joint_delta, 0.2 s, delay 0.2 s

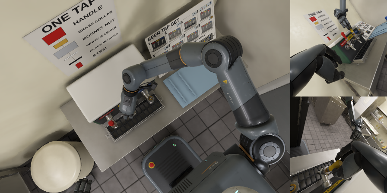R joints 105 38 -135 92 0 43 58, 465 -2 1062, 2 1 -100, -54 84 0, 24, tips 17 25 123, 25 66 125, 6 66 125, -13 40 67. L joints -40 41 9 93 -48 58 68, 330 372 976, 37 -39 -84, -61 59 -54, 22, tips 17 -27 123, 25 -66 124, 6 -66 125, -14 -66 121. Torso joints 843. Base. Camera 316 44 2107, 15 -13 -98, -65 -76 0

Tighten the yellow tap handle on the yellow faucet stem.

R439455583367339686458479t500510498i500495499m500495498r500500497 L499499500502499499500501t500501500i500500500m500500500r500500500 B500500500
